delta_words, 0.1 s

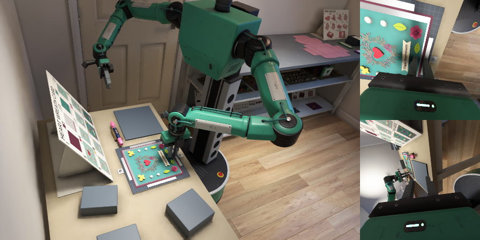R -269 721 1145, 39 44 -81, -18 90 40, 31. L 77 785 764, 0 100 0, 90 0 44, 15. Base. Camera 1666, 9 62 78, 99 -14 0

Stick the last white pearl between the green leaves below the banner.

R right 0 tipaway 0 L right 0 tipaway 0 open 1 B500500500
